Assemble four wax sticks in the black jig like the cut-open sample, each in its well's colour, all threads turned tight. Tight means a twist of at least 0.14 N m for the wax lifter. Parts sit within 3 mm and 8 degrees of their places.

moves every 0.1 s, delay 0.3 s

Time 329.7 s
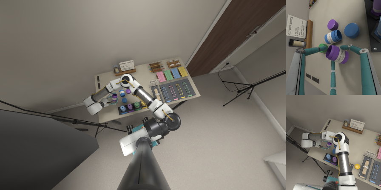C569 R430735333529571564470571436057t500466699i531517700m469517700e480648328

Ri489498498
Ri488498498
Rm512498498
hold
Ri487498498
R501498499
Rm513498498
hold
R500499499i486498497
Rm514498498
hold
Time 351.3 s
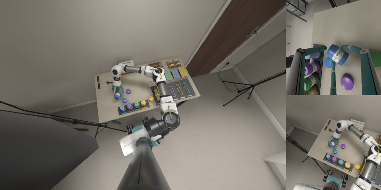C569 R435732330477582447521557580058t500466700i532519700m469518700e537666353

R488511489476516509500
R493511493484510506500i492497498
R497509496i492498498m508498499
R499506498i491498498
R499504498m509498499
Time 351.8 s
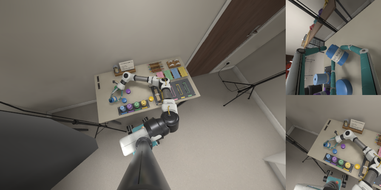C569 R424733322440544433529590533057t500466700i531517700m469517699e554694344

hold
Ri491499499
R500499499500500500500m510498499
R500499499m511498498
Ri490499499
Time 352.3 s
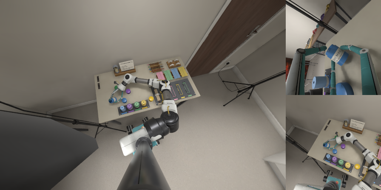C569 R424735322438541433528591530056t500466700i531517699m469517700e554696343

hold
hold
Ri489498498m511499498
R500500498i488498498
R500504498
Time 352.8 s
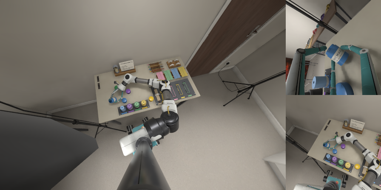C569 R424735322438540433528591529056t500466700i531518700m470517699e554696343

R500508498i487498498
R500508500m512498498
R501505501i487497497
R503501503501500499500
R505500504504500496500i487497497
R505500504509500491500i487498498m513500498
R503500502515500486500i486499498
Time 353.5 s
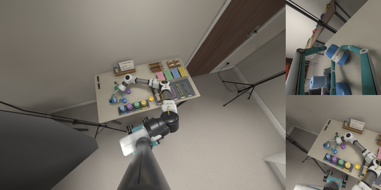C569 R424737323438540433528591529056t500466700i531517700m469516699e554697342

R500499499523500478500
R497499496530500472500i486500498m514500498
R494500493536500466500e447414526
R492502492539500463500i486501498m514500498e425408517
R491503491540500463500i485501498m514500498
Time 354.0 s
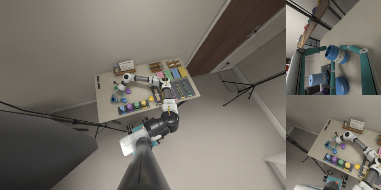C569 R426739324447562442543578545055t500466700i530515699m469516699e550682349

R492503493537500466500m515500498
R494502495530501473500
R496502498522501481500
Ri485501498
R500500499m516499497
